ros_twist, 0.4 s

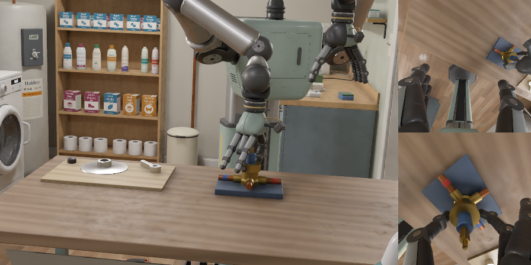R 530 -244 955, 0 -1 -100, 60 -80 0, 49, tips 0 -35 145, 23 100 131, 0 32 146, -23 100 132. L 517 0 1192, 0 0 -100, 0 -100 0, 126, tips 0 76 145, 23 -74 147, 0 -74 147, -23 -74 147. Base. Camera 1984 -813 1393, -94 27 -22, 27 96 4

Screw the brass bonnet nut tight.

right_twist: {linear: {x: -0.002, y: 0.000, z: -0.001}, angular: {x: 0.00, y: 0.01, z: -1.23}}
right_gripper: {position: 0.034}
right_thumb: {thumb_x: 0.000, thumb_y: 0.027, thumb_z: -0.015}
right_index: {index_x: 0.000, index_y: -0.020, index_z: 0.013}
right_middle: {middle_x: 0.000, middle_y: -0.030, middle_z: -0.022}
right_ring: {ring_x: 0.000, ring_y: -0.024, ring_z: 0.015}
left_twist: {linear: {x: 0.000, y: 0.000, z: 0.000}, angular: {x: 0.00, y: 0.00, z: 0.00}}
left_gripper: {position: 0.126}
left_thumb: {thumb_x: 0.000, thumb_y: 0.000, thumb_z: 0.000}
left_index: {index_x: 0.000, index_y: 0.000, index_z: 0.000}
left_middle: {middle_x: 0.000, middle_y: 0.000, middle_z: 0.000}
left_ring: {ring_x: 0.000, ring_y: 0.000, ring_z: 0.000}
cmd_vel: {linear: {x: 0.000, y: 0.000}, angular: {z: 0.000}}
